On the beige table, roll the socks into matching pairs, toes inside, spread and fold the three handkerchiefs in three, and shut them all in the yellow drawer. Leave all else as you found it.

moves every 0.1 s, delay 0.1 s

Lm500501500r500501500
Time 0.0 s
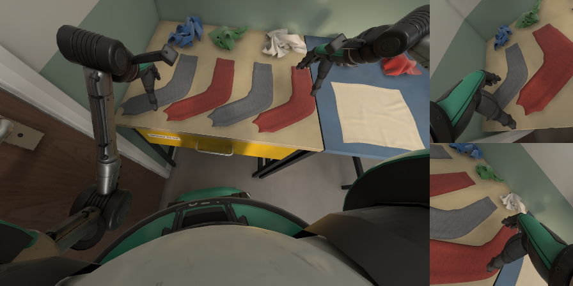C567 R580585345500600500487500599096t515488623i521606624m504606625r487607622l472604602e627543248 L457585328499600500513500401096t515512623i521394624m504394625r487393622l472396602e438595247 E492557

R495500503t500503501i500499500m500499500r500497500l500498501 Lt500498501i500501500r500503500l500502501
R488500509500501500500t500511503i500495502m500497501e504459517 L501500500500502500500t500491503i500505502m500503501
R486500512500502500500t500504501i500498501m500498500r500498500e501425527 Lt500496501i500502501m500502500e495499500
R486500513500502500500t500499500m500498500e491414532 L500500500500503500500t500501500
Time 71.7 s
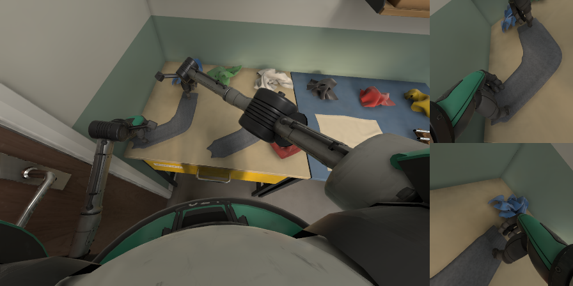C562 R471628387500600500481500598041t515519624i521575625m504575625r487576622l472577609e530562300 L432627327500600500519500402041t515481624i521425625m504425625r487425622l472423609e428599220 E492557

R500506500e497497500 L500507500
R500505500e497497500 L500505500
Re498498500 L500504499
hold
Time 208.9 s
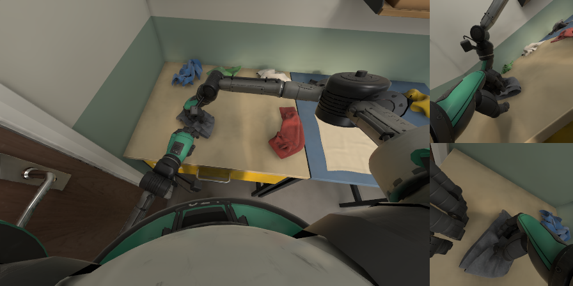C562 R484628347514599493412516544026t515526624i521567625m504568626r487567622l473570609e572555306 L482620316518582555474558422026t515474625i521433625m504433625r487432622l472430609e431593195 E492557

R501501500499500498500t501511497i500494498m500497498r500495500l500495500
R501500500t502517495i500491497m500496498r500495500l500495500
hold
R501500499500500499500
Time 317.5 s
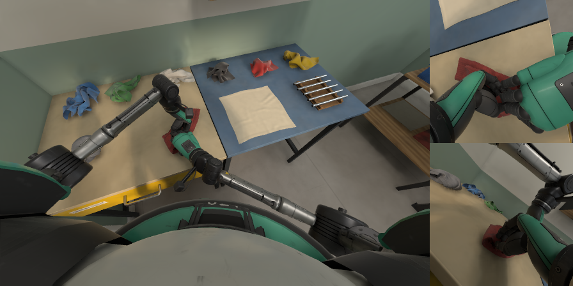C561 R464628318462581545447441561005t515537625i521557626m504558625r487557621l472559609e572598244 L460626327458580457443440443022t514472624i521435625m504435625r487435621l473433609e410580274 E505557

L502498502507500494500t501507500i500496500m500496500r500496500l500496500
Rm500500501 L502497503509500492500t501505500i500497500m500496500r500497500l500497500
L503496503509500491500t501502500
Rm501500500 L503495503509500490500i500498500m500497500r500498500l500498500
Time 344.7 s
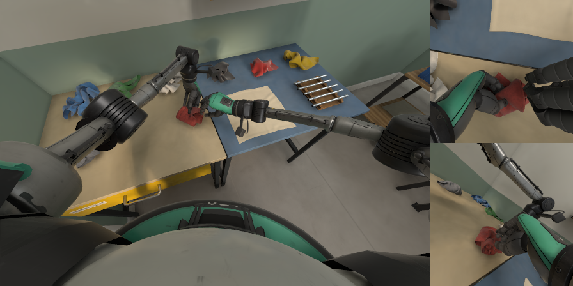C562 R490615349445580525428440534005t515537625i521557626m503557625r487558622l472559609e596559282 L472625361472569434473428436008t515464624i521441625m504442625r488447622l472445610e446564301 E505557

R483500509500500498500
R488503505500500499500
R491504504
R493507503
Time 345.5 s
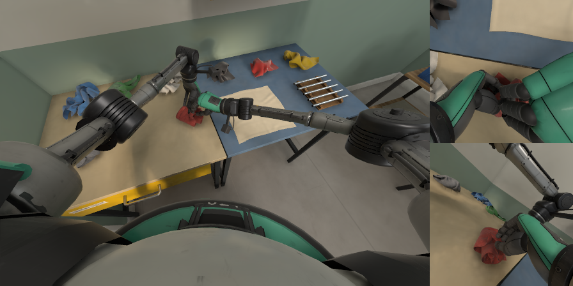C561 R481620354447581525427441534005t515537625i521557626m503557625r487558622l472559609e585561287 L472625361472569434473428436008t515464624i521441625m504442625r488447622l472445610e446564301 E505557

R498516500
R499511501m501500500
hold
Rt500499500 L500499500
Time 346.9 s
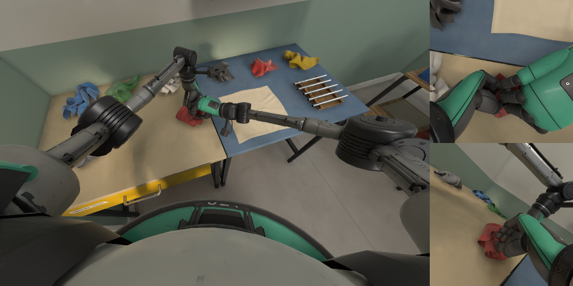C561 R480625354447581525427441534005t515537624i521557626m504556626r487558622l472559609e582565286 L472625361474574438471433432009t515465624i521439626m504441626r488446622l472444610e442567299 E505557

Rt500498501 L501499501506500497500t500505500i500497499m500495499r500492500l500494500
L500500501506500498500t500504500i500497500m500496500l501496500
L500499501506500498500t500506499i500495499m500495500r500494500l500493500
Rm500502500 L500499501505500497500t500504500i500495500r500496500l500495500
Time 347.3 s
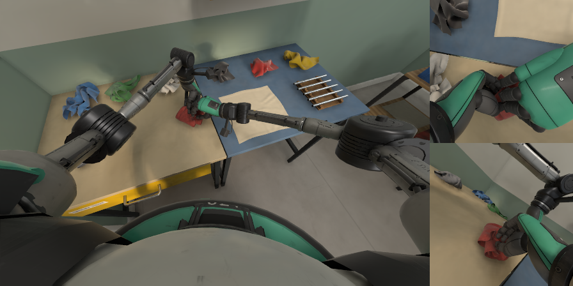C561 R480625354447581525427441534005t515537624i521557626m503557626r487558622l472559609e581565286 L472625362476580445469440426020t515470625i521436625m504436625r488437622l472436610e437571296 E505557

Ri499500499 L501499502507500496500t500504500i500496500m500496500r500495500l500494500
L502498504511500495500t500501500i500499500m500498500r500498500l500497500
L502497505513500494500t500504500i500497500m500495500r500495500l500494500
Rm501500500 L502496506513500494500t501500500i499500500m500499500r500499500l500499500
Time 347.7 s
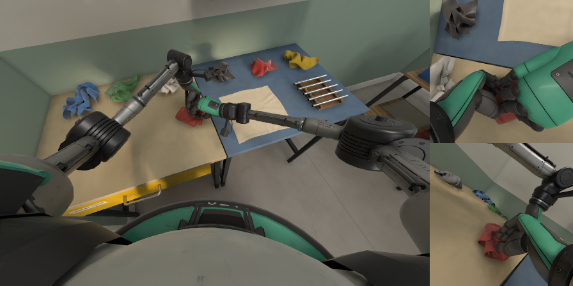C562 R480625354447581525427441534006t514537624i521557625m503558626r487558622l472559609e581565286 L473625363480587454466450420029t515475624i521431625m504432625r488432622l472430610e432574293 E505557

Rt501498501i501500501 L502495506513500494500t500504500i500496500m500496500r500496500l500496499
L502495505514500494500t501500500i500499500m500499500r500499500l500500499
L501493502513500494500t500505500i500495500m500495500r500495500l500495500
Rt501498500m500499500 L499491499512499495500t500501500i500499500m500499500r500499500l500499500
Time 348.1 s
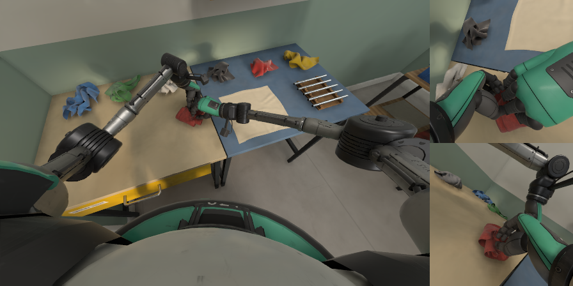C561 R480625354447581525427441534006t515537625i521557626m504558626r487558622l472559609e581565286 L474623366488595472462469413035t515478624i521428625m504428625r487428622l472426609e426578287 E505557

L498487497511500495500t500506500i500495500m500495500r500494500l500494500
L499484495511500495500t500501500i500499500m500499500r500499500l500499500
L498481495511500495500t500505500i500495500m500495500r500494500l500494500
Ri499501499 L497479493511500495500t500504500i500495500m500496500
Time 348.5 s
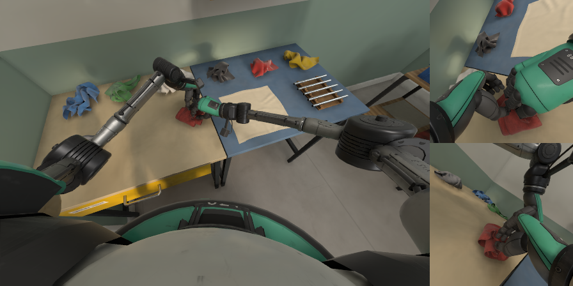C561 R480625354447581525427441534005t515537624i521556626m504557626r487558622l472559609e581565286 L474618366495599488461487409043t515482624i521424625m504424625r487424622l472422609e419580281 E505557

L496483494508500496500t500504500i500496500m500496500
L498491497
Rt500499500 Ll500499500
Ri501500501 L501500501500500500500
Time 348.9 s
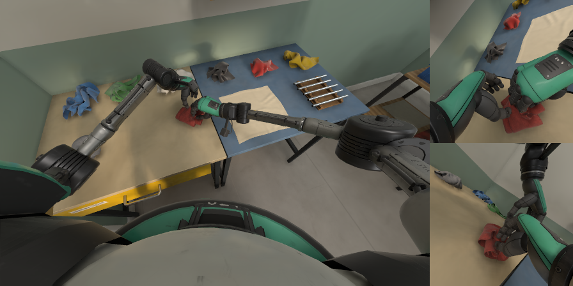C561 R480625354447581525427441534006t515536624i520557625m504557626r487558622l472559609e582565286 L473612364500600500461500408051t515486624i521420625m504420625r487420622l472418609e414581276 E505557

Rm499500500
hold
Rt499498501
hold
R500497500t500497501i500501500m500501500r500501499l500502500 L497497498501500499500
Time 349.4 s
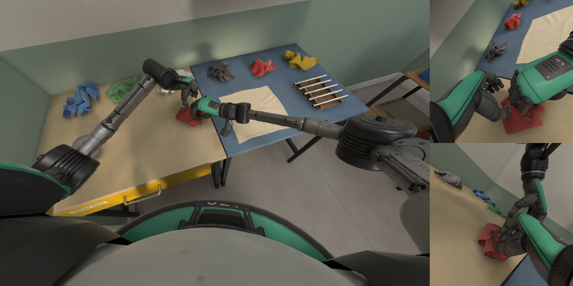C561 R480625354447581525427441534005t515537624i521557626m504557626r487558622l472559609e581565286 L473612364500600500461500408051t515486624i521420625m504420625r487420622l472417609e414581276 E505557

R502489499t500497500i500502500m500501499 L492491493503500498500
R504483498t500495500i499503500m500502500r500502500l500503500 L487487489505500498500
R505480497 L485487485505500498500e477494482
R510480494500501500500t500496500i500504500m501504500r500504500l500504500 L484488483505499498500
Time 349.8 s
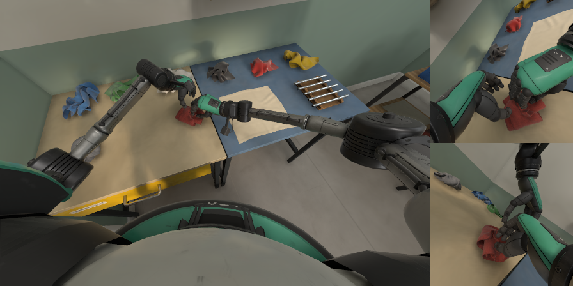C562 R481621353447581525427441534009t515534625i521558625m503558625r487559621l472561609e584563286 L471609362502600504461504408051t515486624i521420625m504420625r487420622l472417609e410581272 E505557

R517479488500504500500t500496500i500505500m501506500r500506500l500505500 L483489480504498498500
R525480480500506500500t500498500m500505500r500505500 L483490477503498498500
R534480471500507500500t500493500i500508500m500508500r500508500l500508500 L482490474503498498500
R533484472500506500500l500506500 L485492477503498499500
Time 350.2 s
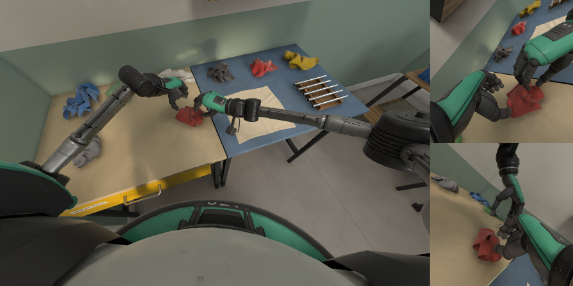C561 R487614349448581528428441538019t515529625i521564625m504564625r487565622l472566609e594560282 L464605354504599510463511408051t515486624i521420625m504420625r487420622l472417609e400578263 E505557

R519491483 L492496486
R505497495
hold
L499501502
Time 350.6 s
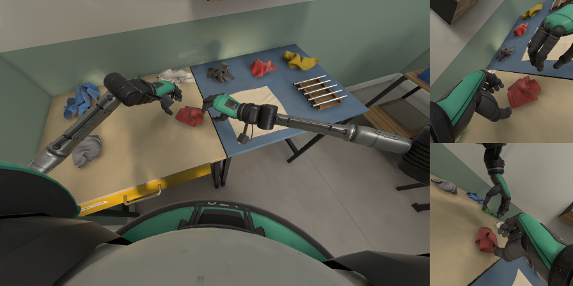C561 R496609342450581531431441541031t514524625i521570625m504570625r487570621l472572609e604559275 L461603348505599514464514408051t515486624i521420625m504420625r487420622l472417609e394576257 E505557

hold
hold
R500499499 L500499499
hold
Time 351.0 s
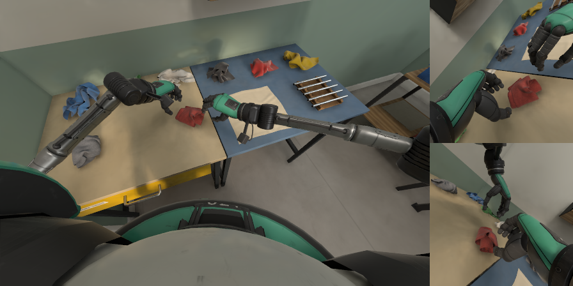C561 R496609342450581530430441541031t514524625i521570625m504570625r487570621l472572609e604559275 L460603348505599513464514408051t515486624i521420625m504420625r487420622l472417609e394576257 E505557

hold
hold
R500498502500501500500
R499492508501504501500 L500499499
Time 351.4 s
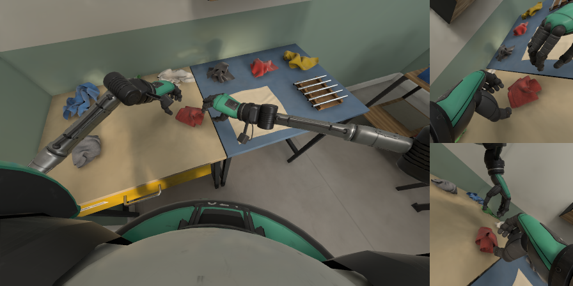C561 R496609342450581530430441541031t514524625i521570625m504570625r487570621l472572609e604559275 L460603348505599513464514408051t515486624i521420625m504420625r487420622l472417609e394576257 E505557

R499484518503508501500
R500476527505512500500
R504470534506515500500
R510465539505518500500e492515498
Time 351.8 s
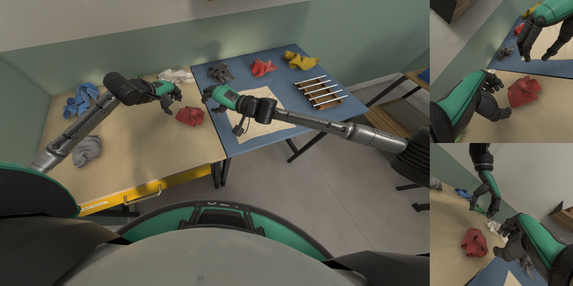C561 R496602351454579540436439547031t514524625i521570625m504570625r487571621l472572609e603560275 L460603348505599513464514408051t515486624i521420625m504420625r487420622l472417609e394576257 E505557

R519464540502521499500e490519496
R527465538499523498500e489520495
R536469534497523497500e489520493
R542476526494521497500e489521492
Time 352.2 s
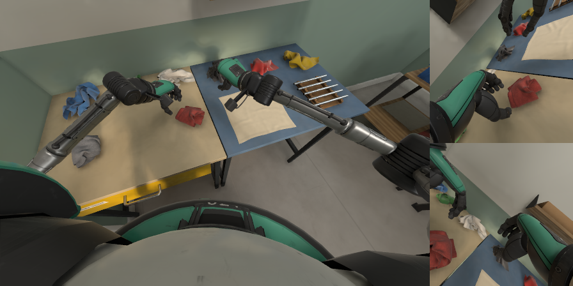C561 R505588367468579552451439563031t514524625i521570625m504570625r487571621l472572609e600566274 L460603348505599513464514408051t515486624i521420625m504420625r487420622l472417609e394576257 E505557

R546483518490519496500e489520491
R546490510488516497500e490518491
R543495504488512497500e491515491
R537500499489509498500e493513492
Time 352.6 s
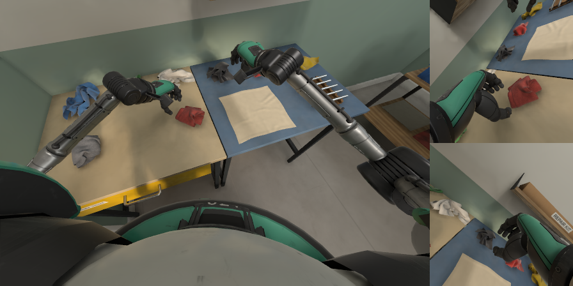C561 R524582373484587546467451581031t514523625i521570625m504570625r487571621l472572609e596573271 L460603348505599513464514408051t515486624i521420625m504420625r487420622l472417609e394576257 E505557

R529501497490506498500e494510494
R520502496493504499500e496507496
R511501497496502499500e497504497
hold
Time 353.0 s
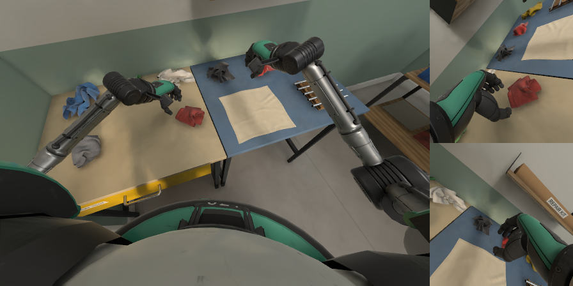C561 R535583371488592536473462588031t514523625i521570625m504570625r487571621l472572609e594578268 L460603348505599513464514408051t515486624i521420625m504420625r487420622l472417609e394576257 E505557

hold
hold
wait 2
L501498504501499499500
L505492515503497499500
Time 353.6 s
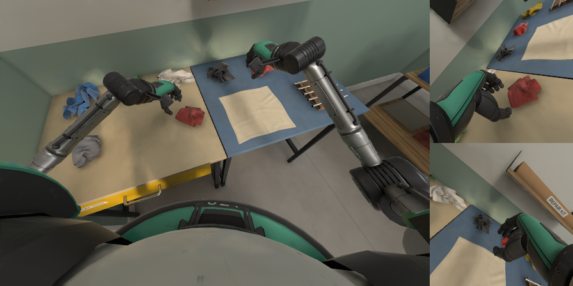C561 R535583371489593536473463589031t514523625i521570625m504570625r487571621l472572609e593578267 L460603348505599513464514408051t515486624i521420625m504420625r487420622l472417609e394576257 E505557

L512484531507495498500
L520474544510493497500
L526467550512492496500e534509537
L529462547512493496500e534504538
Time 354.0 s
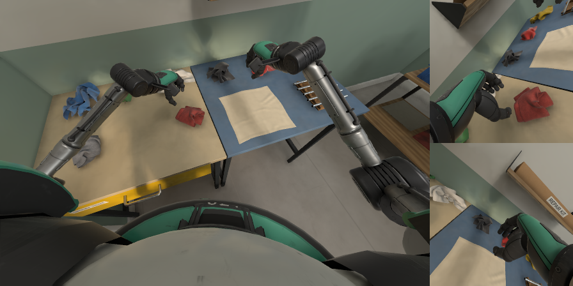C561 R535583371489593536473463589031t514523625i521570625m504570625r487571621l472572609e593578268 L465597359507597521471522407051t515486624i521420625m504420625r487420622l472417609e401579264 E505557

L527465537511495498500e530501532
L520475523508497499500e521500520
L509487510
hold
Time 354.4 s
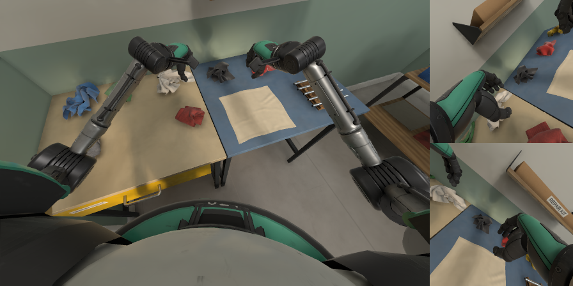C562 R535583371489593536473463589031t514523625i521570625m504570625r487571621l472572609e593578267 L475584375508593535479536409051t515486624i521420625m504420625r487420622l472417609e413580277 E505557

hold
L500500500
hold
hold
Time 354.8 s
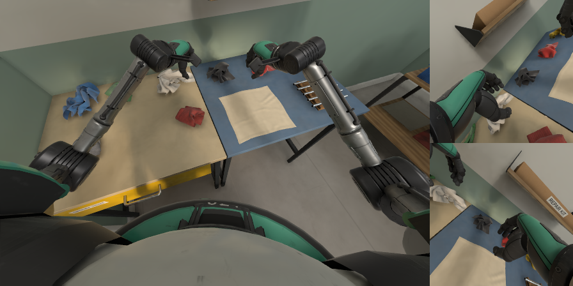C561 R535583371489593536473463589031t514523625i521570625m504570625r487571621l472572609e593578267 L475583376508593536479537409051t515486624i521420625m504420625r487420622l472417609e414580278 E505557

hold
L501500500
hold
hold
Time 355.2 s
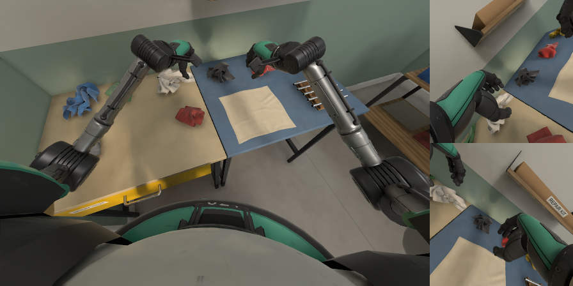C561 R535583371489593536473463589031t514523625i521570625m504570625r487571621l472572609e593578267 L476583376508593536479537409051t515486624i521420625m504420625r487420622l472417609e414580278 E505557

hold
B499503504
B497511516
B495520530
B494524535
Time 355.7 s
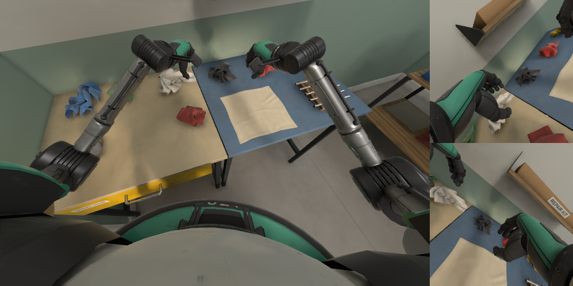C561 R535583371489593536473463589031t514523625i521570625m504570625r487571621l472572609e592578267 L475583376508593536479537409051t515486624i521420625m504420625r487420622l472417609e413580277 E505557

B496518527
hold
L506499500 B500502503
B499501502
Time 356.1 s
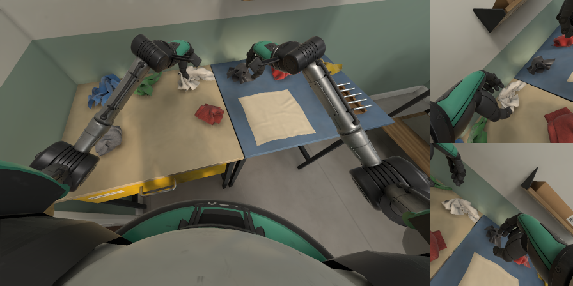C561 R536583371490593536472463589031t514523625i521570625m504570625r487571621l472572609e596578268 L476583376509593536480537410051t515486624i521420625m504420625r487420622l472417609e417580278 E505557

B499502504
B499504505
B499506506
B499506508
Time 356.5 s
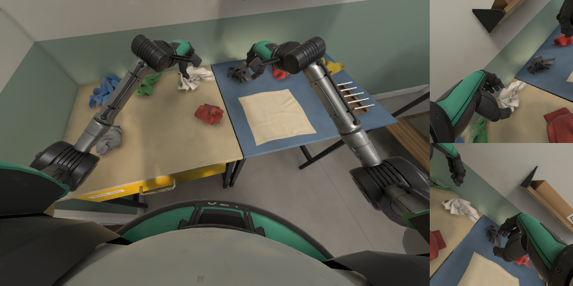C561 R535583371489593536473463589031t514523625i521570625m504570625r487571621l472572609e593578268 L475583376508593536479537409051t515486624i521420625m504420625r487420622l472417609e414580278 E505557

B499506509
B498506510
B498507511
B498508513
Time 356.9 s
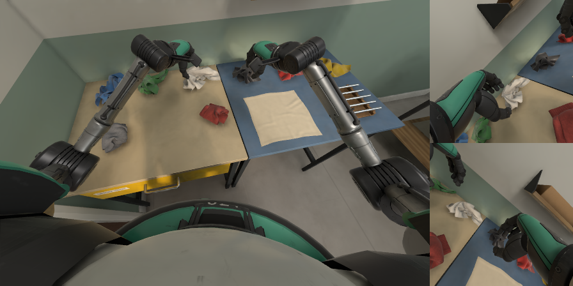C562 R535583371489593536473463589031t514523625i521570625m504570625r487571621l472572609e593578267 L475583376508593536479537409051t515486624i521420625m504420625r487420622l472417609e413580277 E505557

B498510514
B497510514
B498510515
B498510516
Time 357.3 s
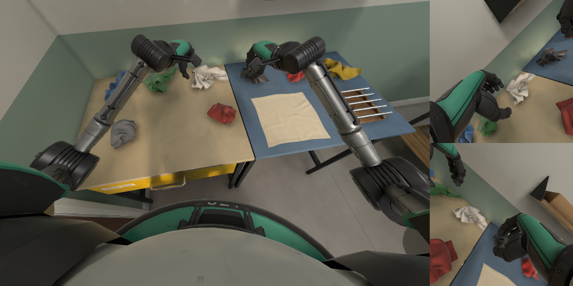C561 R535583371489593536473463589031t514523625i521570625m504570625r487571621l472572609e593578267 L475583376508593536479537409051t515486624i521420625m504420625r487420622l472417609e414580278 E505557

B498511516
B497511516
B497511516
B497511517
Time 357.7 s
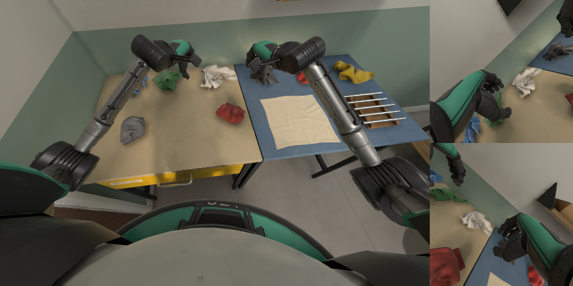C561 R535583371489593536473463589031t514523625i521570625m504570625r487571621l472572609e593578267 L475583376508593536479537409051t515486624i521420625m504420625r487420622l472417609e414580278 E505557

B497512517
B497511516
B497511516
B498511516
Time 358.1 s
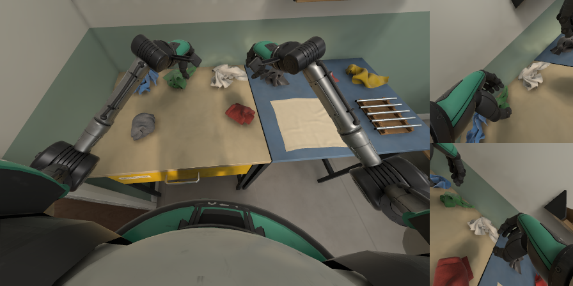C561 R535583371489593536473463589031t514523625i521570625m504570625r487571621l472572609e593578267 L475583376508593536479537409051t515486624i521420625m504420625r487420622l472417609e414580278 E505557

B498511515
B498509514
B498509514
B498509513
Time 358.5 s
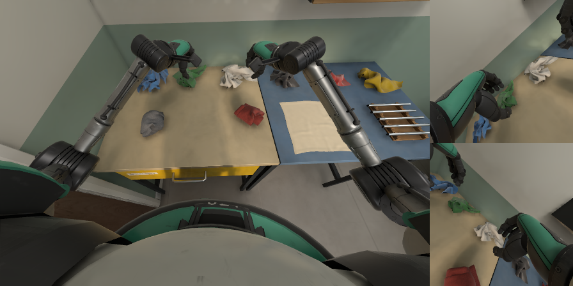C561 R535583371489593536473463589031t514523625i521570625m504570625r487571621l472572609e593578267 L476583376508593536479537409051t515486624i521420625m504420625r487420622l472417609e414580278 E505557

B498508511
B498507510
B498506510
B499506509
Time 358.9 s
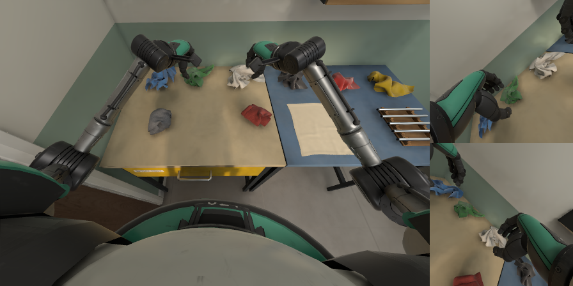C561 R535583371489593536473463589031t514523625i521570625m504570625r487571621l472572609e593578267 L476583376508593536479537409051t515486624i521420625m504420625r487420622l472417609e414580278 E505557

B499505507
B499504505
B499503504
hold
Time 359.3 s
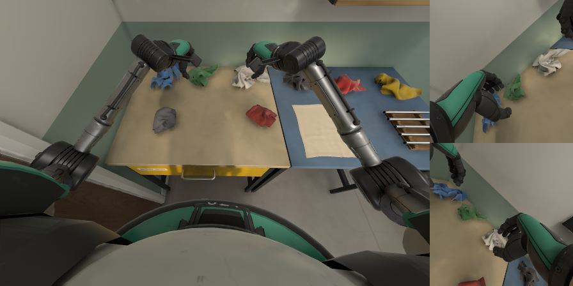C561 R535583371489593536473463589031t514523625i521570625m504570625r487571621l472572609e593578267 L476583376508593536479537409051t515486624i521420625m504420625r487420622l472417609e414580277 E505557

B500501501
hold
hold
hold
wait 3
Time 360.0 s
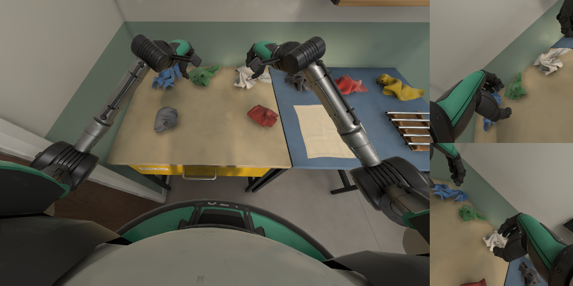C561 R535583371489593536473463589031t514523625i521570625m504570625r487571621l472572609e593578267 L475583376508593536479537409051t515486624i521420625m504420625r487420622l472417609e414580278 E505557

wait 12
R500502500 L500502500
R500509500e496512500 L500509500e506514499
R500518500e494525500 L500518500e510528498
R500527500499500500500e493534501 L500527500499500500500e512537498
R500525502e494533501 L500526501e511536499
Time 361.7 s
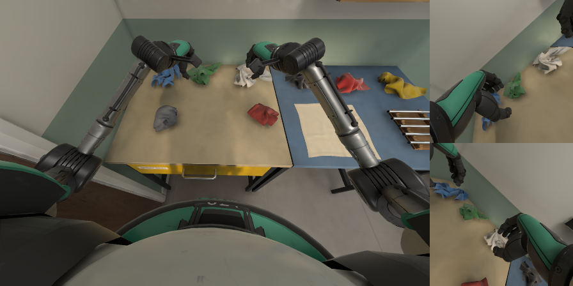C562 R535584370489593535473463589031t514523625i521570625m504570625r487571621l472572609e592580266 L475584375508593536479537409051t515486624i521420625m504420625r487420622l472417609e416582276 E505557

R500523501e495532501 L500524500e510534499
R500516499e496530503 L500516499e509531502
R500506498501500500500e496521503 Le508522502
Re497509502 L500498500501500500500
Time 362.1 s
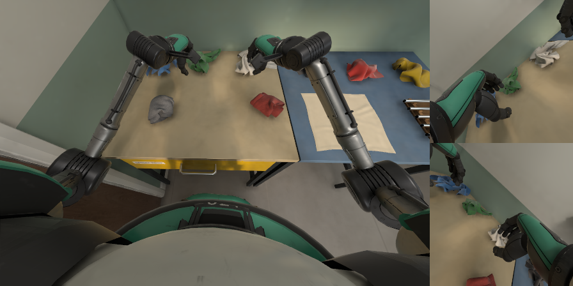C564 R535583366489593535472463589031t514523625i521570625m504570625r487571621l472572609e589582263 L475583371508593535479536409051t515486624i521420625m504420625r487420622l472417609e419585271 E505557

R500496500 L500496500
hold
hold
hold
